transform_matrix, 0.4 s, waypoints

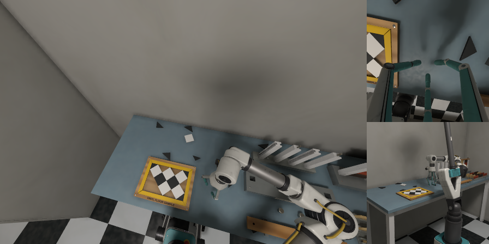R 418 -115 48, -7 3 -100, -33 -95 0, 42, tips 0 -28 200, 23 13 200, -23 13 200. Base. Camera 279 10 860, 54 13 -83, 23 -97 0
matrix: 0.943 -0.325 -0.070 0.418 -0.324 -0.946 0.028 -0.115 -0.076 -0.004 -0.997 0.048; gripper: 0.042; thumb: 0.000 -0.028 0.200; index: 0.023 0.013 0.200; middle: -0.023 0.013 0.200
base: 0.000 0.000 0.000

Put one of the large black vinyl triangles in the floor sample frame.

matrix: 1.000 0.011 0.001 0.482 0.011 -1.000 -0.004 -0.229 0.001 0.004 -1.000 0.035; gripper: 0.041; index: 0.024 0.014 0.200
